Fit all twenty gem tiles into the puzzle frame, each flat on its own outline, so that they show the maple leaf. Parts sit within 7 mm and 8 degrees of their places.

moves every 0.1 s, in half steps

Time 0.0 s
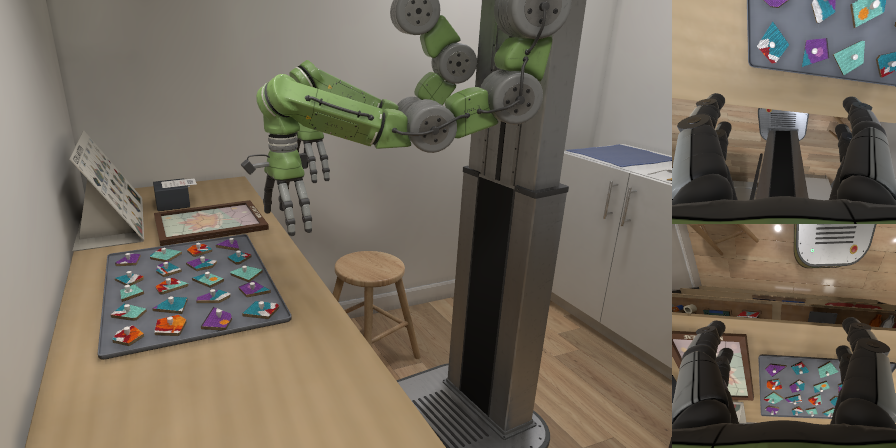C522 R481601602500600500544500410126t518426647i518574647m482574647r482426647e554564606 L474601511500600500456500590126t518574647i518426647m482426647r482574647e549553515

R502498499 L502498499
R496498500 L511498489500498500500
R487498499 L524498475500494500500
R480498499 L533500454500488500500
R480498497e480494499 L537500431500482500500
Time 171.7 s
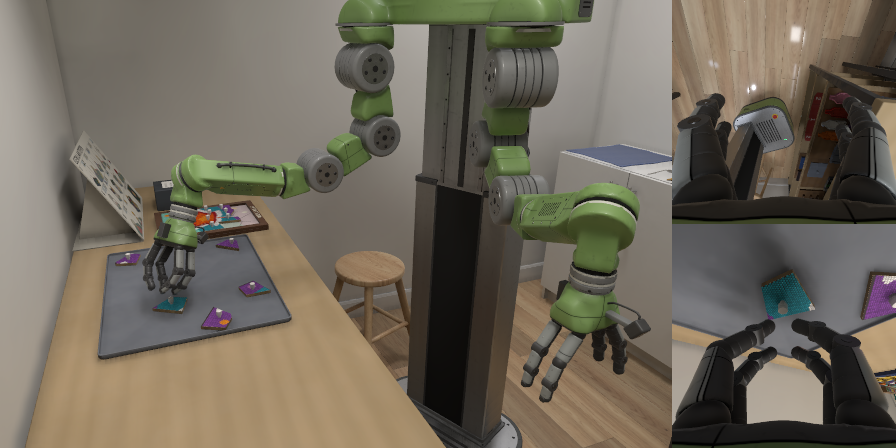C522 R406636499476587456588500452017t518483646i518516646m482516646r482483647e490589559 L591628411500600500409500459126t518574647i518426647m482426647r482574647e589584485

R501514502
R501526504
R501528504
R499522503t500502500i500498500m500498500r500503500
R501514502t500505500i500496500m500496500r500505500
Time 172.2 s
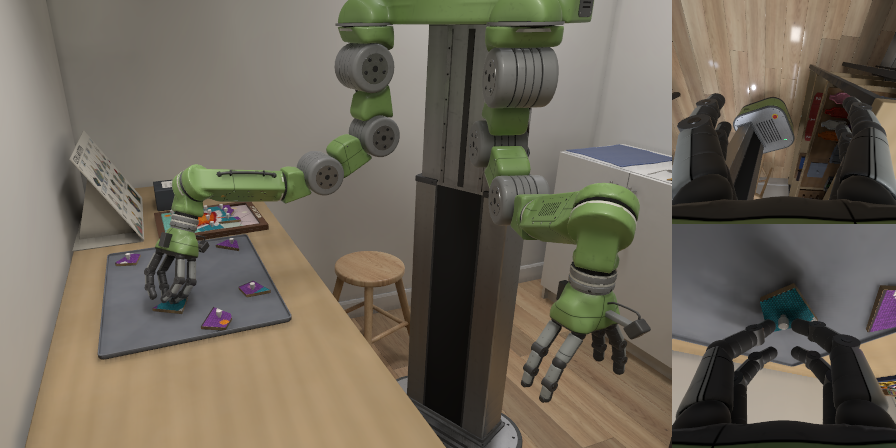C522 R406642499476587456588500452017t518484646i518516646m482516646r482484647e490590559 L591628410500600500409500459126t518574647i518426647m482426647r482574647e589584485

R501506502i500496500r500505500
Rt500504500i500496500m500496500r500504500
Rt500502499i500496499m500496499r500505498
Rt500504498i500493497m500495498r500506497
hold
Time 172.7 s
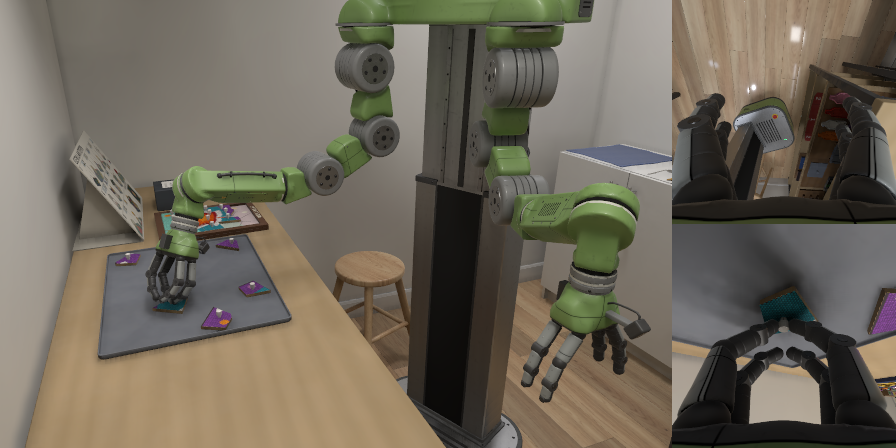C522 R406643499476587456588500452008t518488646i518512646m482509645r482492645e491590560 L591628410500600500409500459126t518574647i518426647m482426647r482574647e589584485

R501496502t500505499i500493498m500496499r500504499
R501490502
R501480502i500494498
R501470502
R503464501
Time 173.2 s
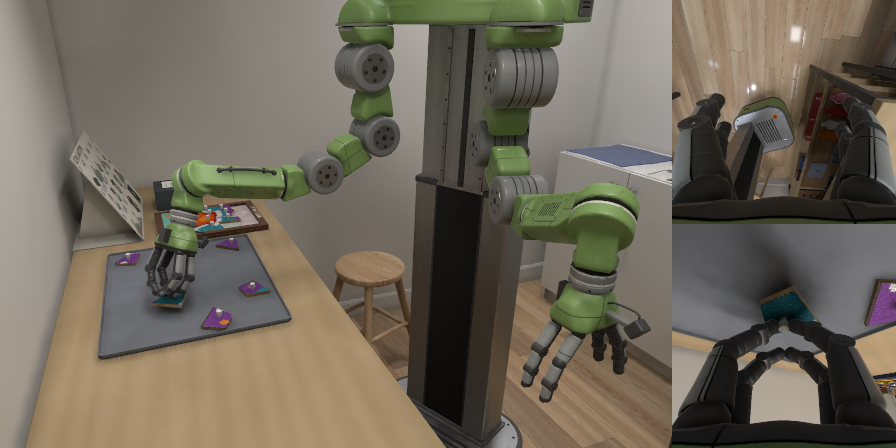C522 R406638499476587456588500452008t518488647i518512646m482508645r482494645e491590560 L591628410500600500409500459126t518574647i518426647m482426647r482574647e589584485

R503464501
R503476501
R501490502
hold
hold
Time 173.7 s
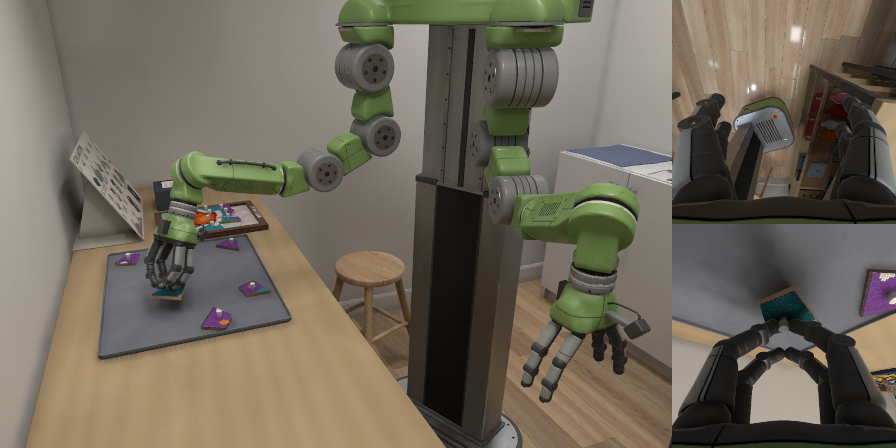C522 R406635499476587456588500452008t518488647i518512646m482508645r482494645e490588559 L591628410500600500409500459126t518574647i518426647m482426647r482574647e589584485

R496488512500512500500
R492480527500524500500
R488478546500534500500
R486484562500542500500
R484488578500552500500
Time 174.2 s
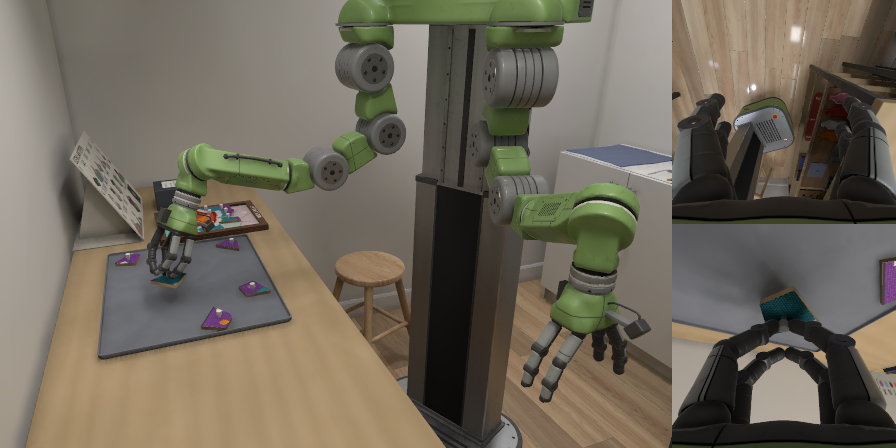C522 R402631510465587465571500430008t518488647i518512646m482508645r482494645e494588562 L591628410500600500409500459126t518574647i518426647m482426647r482574647e589584485

R482492589500558500500
R483494596501562502500
R488498598503564501500
R491498601502564499500
R496500601502564499500
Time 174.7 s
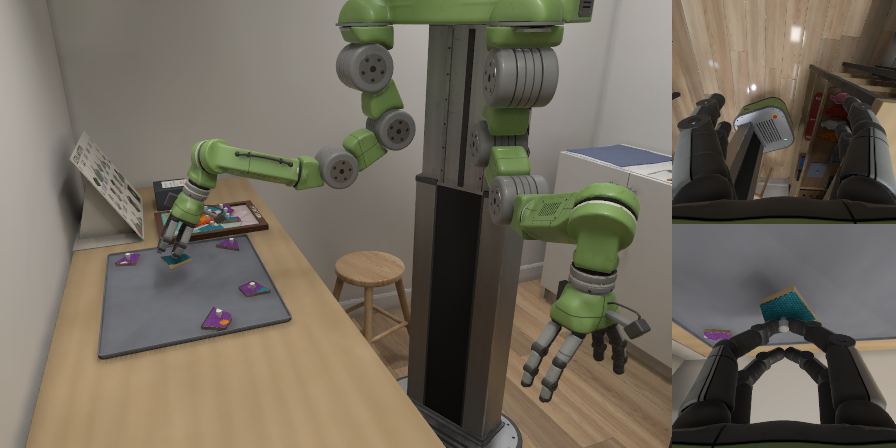C522 R398630536452587489522500403008t518488647i518512646m482508645r482494645e500588566 L591628410500600500409500459126t518574647i518426647m482426647r482574647e589584485

R498500602503564501500
R501500603503564501500
R505500604502564499500
R509498602500564500500
R514500604502566499500
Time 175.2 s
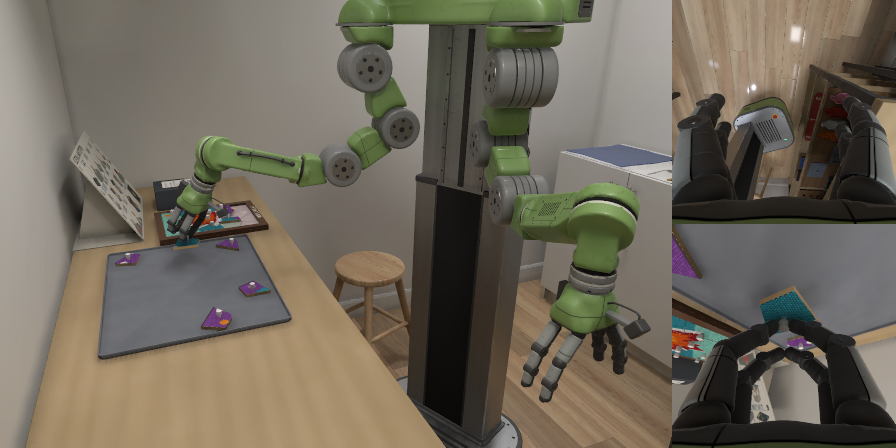C522 R399630563454587517465500406008t518488647i518512646m482508645r482494645e503588569 L591628410500600500409500459126t518574647i518426647m482426647r482574647e589584485

R517500605502564499500
R519498607502564499500
R524500607502564499500
R528500607502564499500
R531500608502564499500
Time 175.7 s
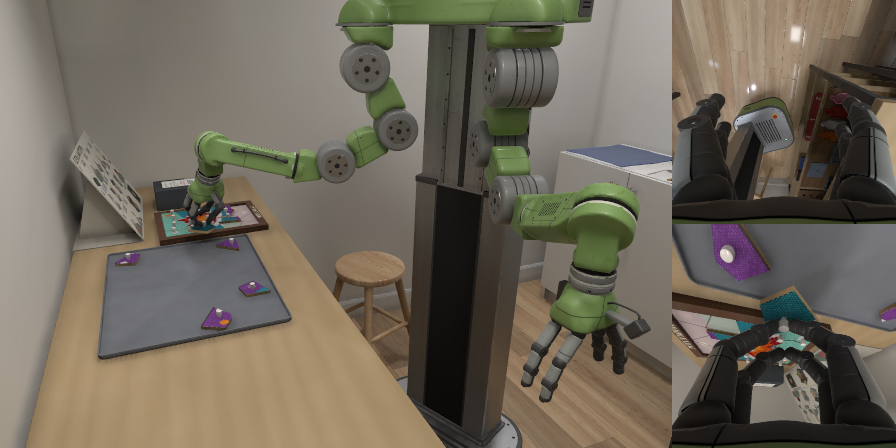C522 R406630592472587541420501441008t518488647i518512646m482508645r482494645e500586571 L591628411500600500409500459126t518574647i518426647m482426647r482574647e589584485

R533500608502564499500
R536502606500564500500
R539506601500560500500
R537508593502556499500
R533514577502548499500
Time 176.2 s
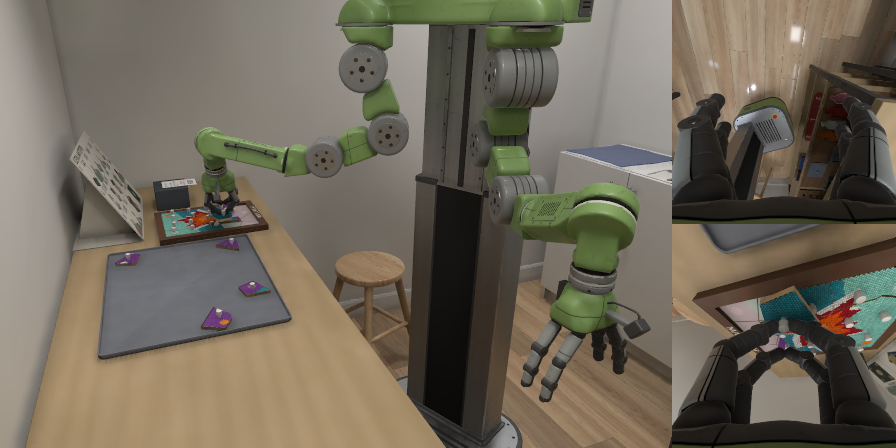C522 R415631616495587549401502486008t518488647i518512646m482508645r482494645e494584576 L591628411500600500409500459126t518574647i518426647m482426647r482574647e589584485

R526520559500538500500
R518526534500524500500
R508526514500512500500
R503518503
hold
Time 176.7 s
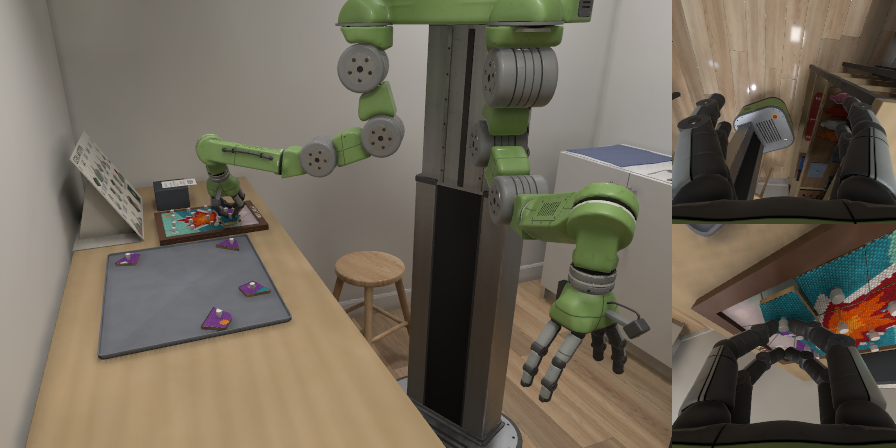C522 R419638624505587549400502507008t518488647i518512646m482508645r482494645e491584578 L590628411500600500409500459126t518574647i518426647m482426647r482574647e589584485

hold
hold
R502500499
R502504499499502498500
R502506499
R501506502
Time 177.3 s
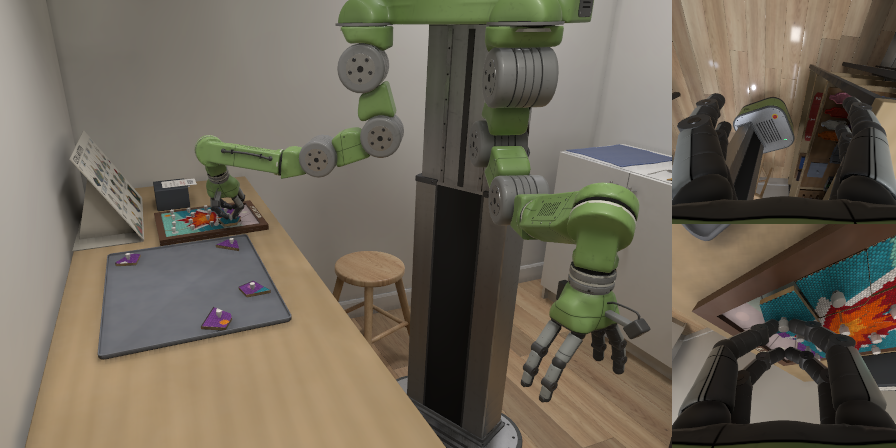C522 R419638624506587549400503507008t518488647i518512646m482508645r482494645e491584578 L591628411500600500409500459126t518574647i518426647m482426647r482574647e589584485

R501510502
R503510501
R502508499
R500506500
hold
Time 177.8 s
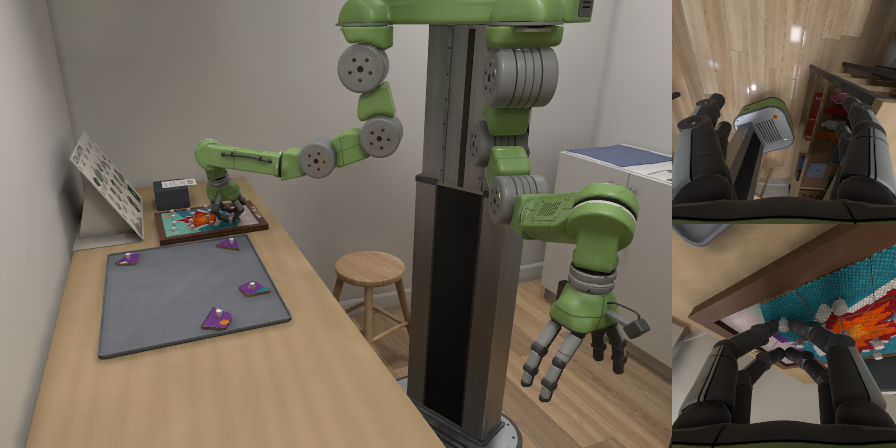C522 R418641624506587549400503507008t518488647i518512646m482508645r482494645e490585578 L591628411500600500409500459126t518574647i518426647m482426647r482574647e589584485

Rt500504499i500496499m500499500r500501500
R500500500t500501500i500499500
R500502500t500499500i500501500m500501500r500499500
hold
Rt500498500i500502500m500502500r500498500
Rt500498500i500503500m500503500r500497500
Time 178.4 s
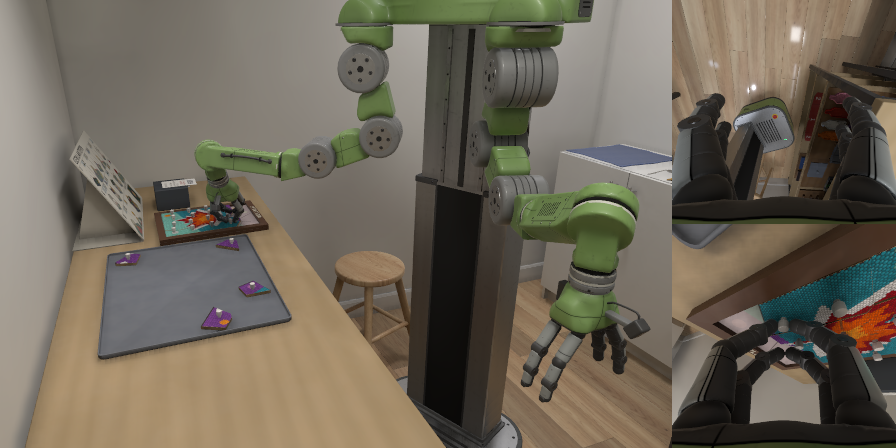C522 R418641624506587549400503507011t518487647i518514647m482509645r482493645e490585578 L591628411500600500409500459126t518574647i518426647m482426647r482574647e589584485

Rt500496500i500504500m500504500r500496500
Rm500504500r500495500
hold
R503496501
R503480501500498500500
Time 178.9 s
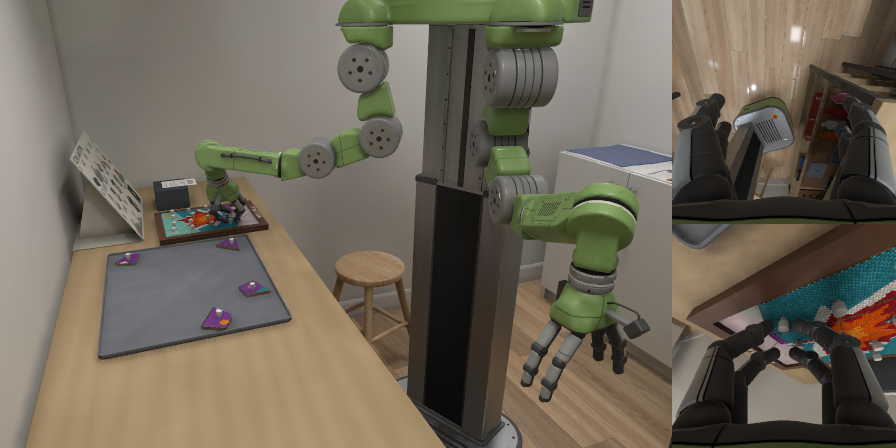C522 R418641624506587549400503507019t518483647i518517647m482513645r482487645e490585578 L591628411500600500409500459126t518574647i518426647m482426647r482574647e589584485

R500464496500496500500i500499500m500501501r500498501
R491462473500486500500m500502501r500497501
R484470444500474500500t500500499m500503501
R475480417498462501500r500498501
R472486399498456501500
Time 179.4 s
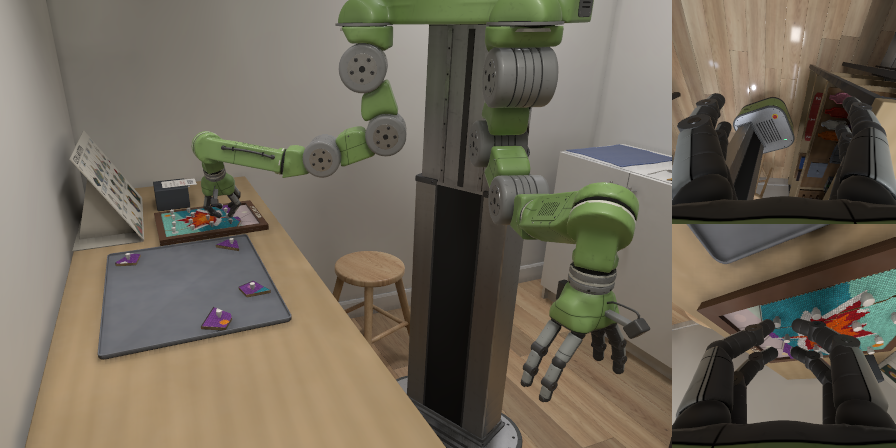C522 R415634613497587549401503489018t518483646i518517647m482516646r482484646e493583575 L591628411500600500409500459126t518574647i518426647m482426647r482574647e589584485

R474492388498452501500r500499501
R474494381498448501500
R477498380497446499500
R482500380497444499500e519512482
R488500380497444499500e519514484 Le499500498
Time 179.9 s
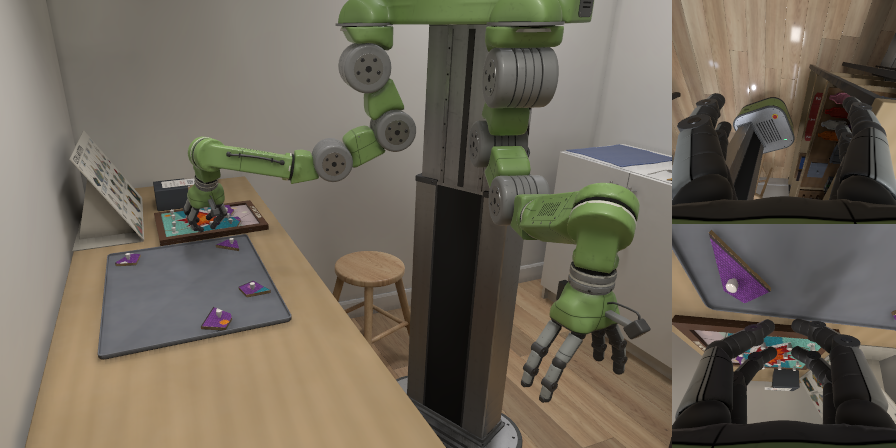C522 R408632585478587543413503450018t518483646i518517647m482516646r482483647e498585569 L591628410500600500409500459126t518574647i518426647m482426647r482574647e589584485

R492500378496442500500
R496500379496442500500
R503500378497440499500
R510500380497440499500
R514500380497438499500
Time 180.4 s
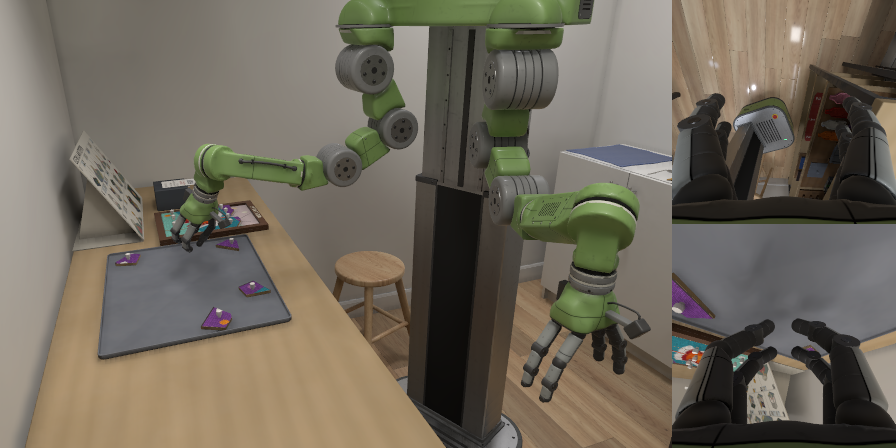C522 R407632549459588523455502410018t518483646i518517647m482516646r482483647e502587566 L591628410500600500409500459126t518574647i518426647m482426647r482574647e589584485

R521500381497438499500
R528500383497438499500
R535500384497436497500
R540500387497436497500
R548500390497436497500
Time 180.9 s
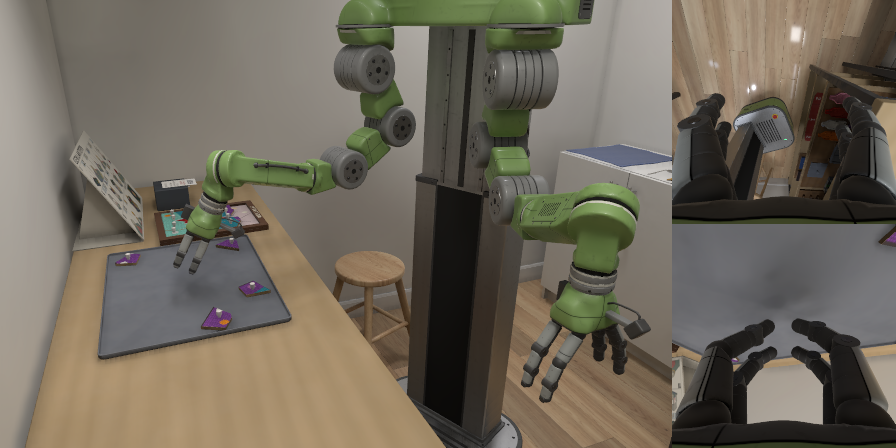C522 R414633517455589497511502401018t518483646i518517647m482516646r482483647e505588563 L591628410500600500409500459126t518574647i518426647m482426647r482574647e589584485

R554500394497438499500
R558502399499440498500
R558504410499442496500
R554506424499450496500
R548510442499460498500
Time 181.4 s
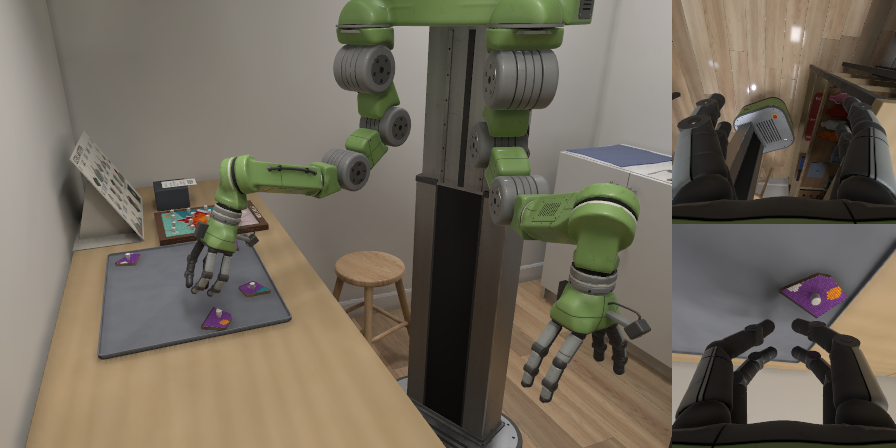C522 R429634492464590475559501419018t518483646i518517647m482516646r482483647e506589561 L591628410500600500409500459126t518574647i518426647m482426647r482574647e589584485

R537514459499470498500
R526516472497476499500
R513512488
hold
hold
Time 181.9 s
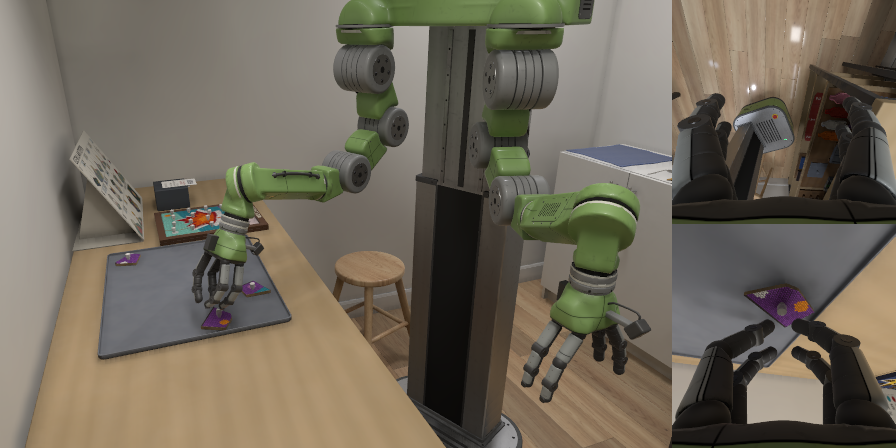C522 R435637485469590468572500430018t518483646i518517647m482516646r482483647e507590560 L591628410500600500409500459126t518574647i518426647m482426647r482574647e589584485

hold
hold
R501512502
R500524504500498500500
R500528504
R499524503500500500500t500502500i500497500m500498500r500503500
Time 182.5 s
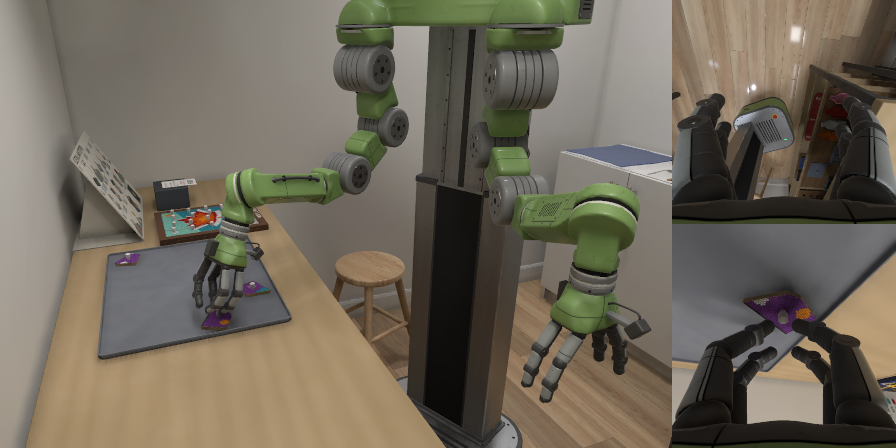C522 R435640485470590468572500431018t518483646i518517647m482516646r482483647e507591561 L591628410500600500409500459126t518574647i518426647m482426647r482574647e589584485

R501514502t500504500i500495500m500496500r500506500
R501508502t500504500i500495500m500496500
Rt500504500m500496500
Rt500501500i500496499m500497500r500504499
Rt500504499i500493497m500494498r500507497
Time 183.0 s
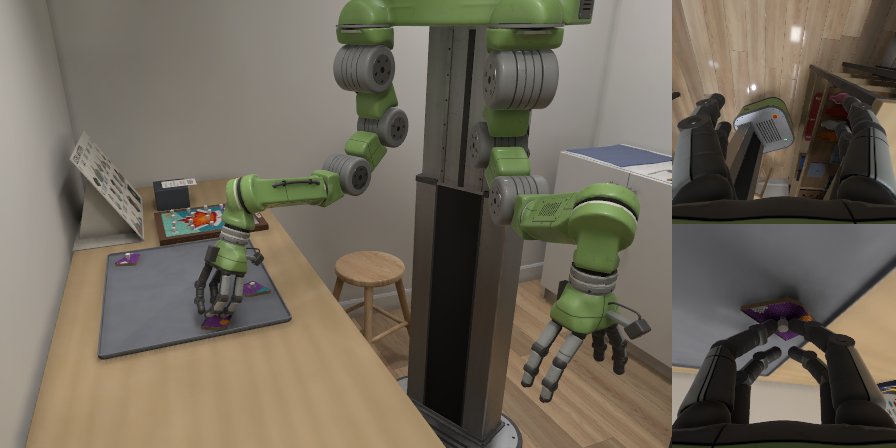C522 R435643485470590468572500431010t518487647i518512647m482512646r482489647e507592561 L591628410500600500409500459126t518574647i518426647m482426647r482574647e589584485

R501498502t500503498i500494497m500496498r500505497
R501494502t500504499i500494498r500504499
R501490502
R501480502t500504499i500495499
R501472502
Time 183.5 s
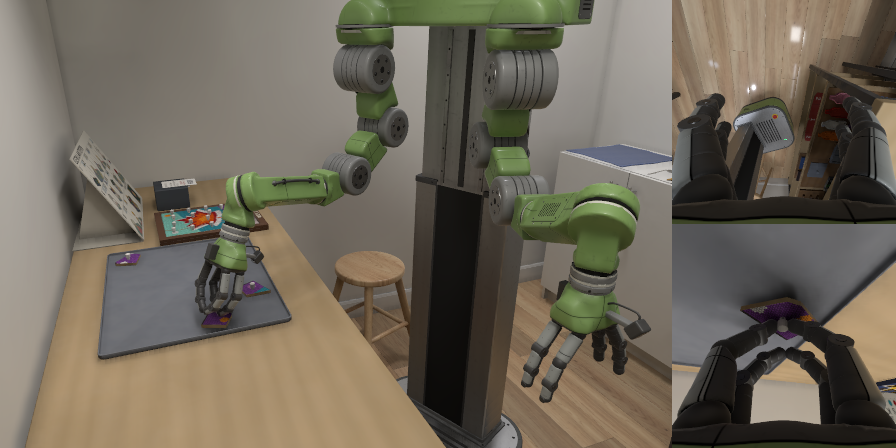C522 R435642485470590468572500431008t518487647i518511647m482509645r482494645e507591561 L591628410500600500409500459126t518574647i518426647m482426647r482574647e589584485

R501464502
R501464502
R501476502
hold
R501498502
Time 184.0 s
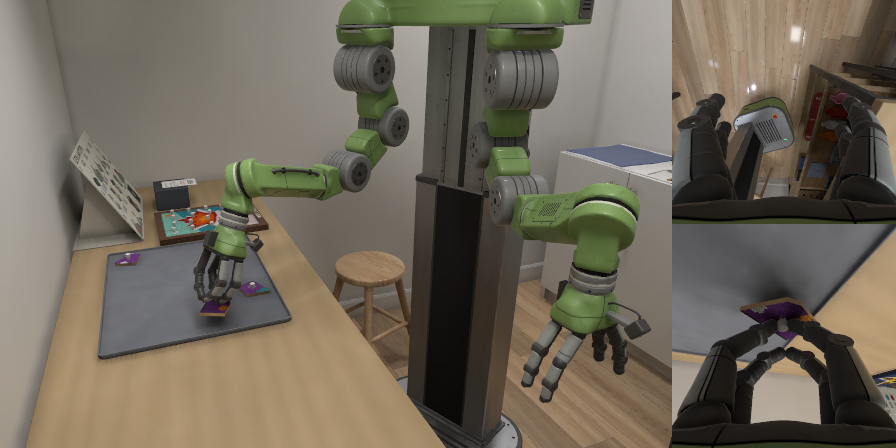C522 R435635485469590468572500431008t518487647i518511647m482509645r482494645e507589560 L591628410500600500409500459126t518574647i518426647m482426647r482574647e589584485

hold
R498496505500502500500
R488488518500510500500
R477480533500518500500
R461478553500528500500
R449484570500536500500
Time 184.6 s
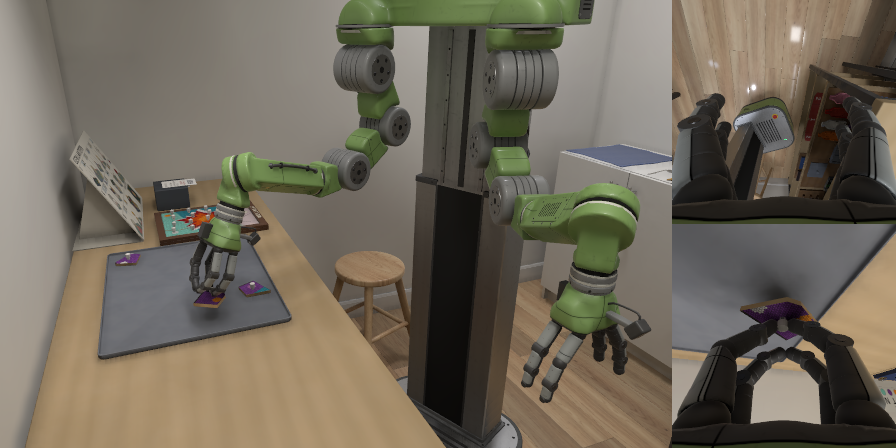C522 R430632491466590472563500422008t518487647i518511647m482509645r482494645e506588561 L591628410500600500409500459126t518574647i518426647m482426647r482574647e589584485

R440490591500544500500
R434492604500550500500
R435496612501552502500
R439498615501554502500
R445498619501554502500
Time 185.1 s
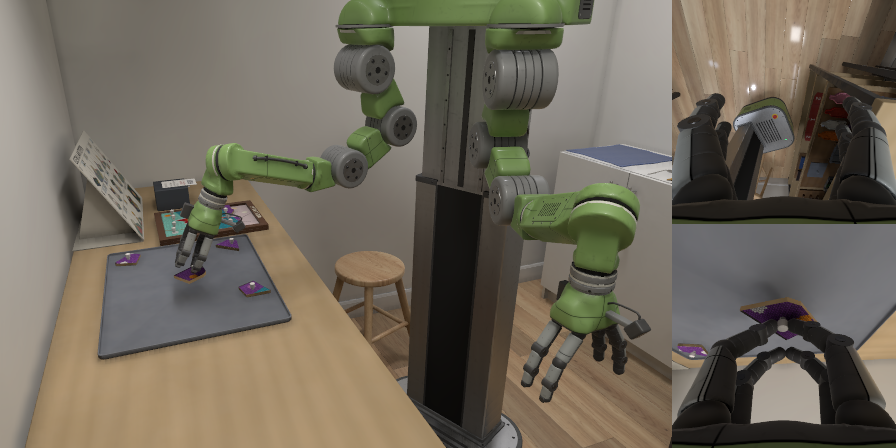C522 R415630515458590487529500404008t518487647i518511647m482509645r482494645e505587564 L591628410500600500409500459126t518574647i518426647m482426647r482574647e589584485

R450498622501556502500t500505498i500494497m500498499r500502499
R457500623503556501500t500506498i500492497m500496499r500503499
R462500625503556501500
R469500627501556502500
R474498629501558502500t500505498
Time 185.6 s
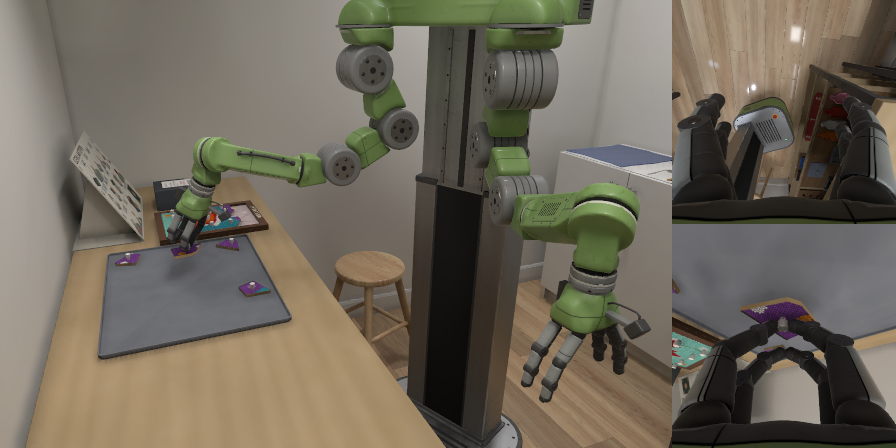C522 R402630551457590511475500403008t518488647i518511647m482508645r482495645e501587567 L591628410500600500409500459126t518574647i518426647m482426647r482574647e589584485

R482498630502558499500
R486498631502556499500
R493500632503556501500
R499500632503556501500
R508500631501556502500
